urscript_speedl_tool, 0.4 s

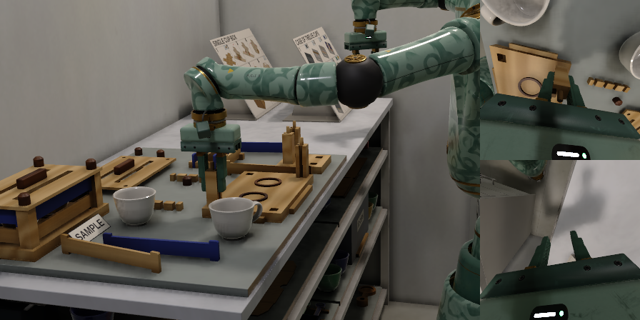R 346 321 2091, 0 100 0, -98 0 -21, 40. L -73 422 1395, 0 100 0, -95 0 32, 24. Base. Camera 500, -1 26 97, 100 5 0

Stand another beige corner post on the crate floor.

speedl(in_tool([0.000, 0.000, 0.000, 0.00, 0.00, 0.00]), a=5) # right
rq_move(163) # right
speedl(in_tool([0.000, 0.002, 0.006, 0.00, 0.00, 0.00]), a=5) # left
rq_move(255) # left
set_base([0.000, 0.000, 0.000])
